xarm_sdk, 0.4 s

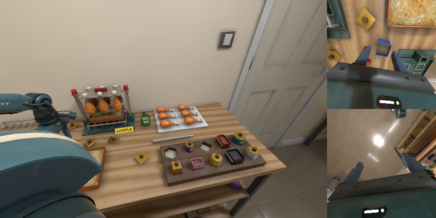R 330 -399 330, 0 0 -100, 0 100 0, 110. L 174 632 80, 0 -1 -100, -83 -56 1, 59. Base. Head 34 34. Camera 102 50 524, 68 46 -57, 56 -83 0
right.set_servo_cartesian([329.7, -399.2, 330.4, 179.9, 0.0, 180.0])
right.set_gripper_position(850)
left.set_servo_cartesian([173.7, 631.8, 79.7, 179.6, -0.6, -55.7])
left.set_gripper_position(459)
base.move(0.0, 0.0, 0.0)
head.move(34.3, 34.5)

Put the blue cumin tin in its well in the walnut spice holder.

right.set_servo_cartesian([329.8, -399.1, 330.5, 180.0, 0.0, 180.0])
left.set_servo_cartesian([172.6, 633.5, 76.7, 179.6, -0.5, -55.5])
base.move(0.0, -0.1, 0.0)
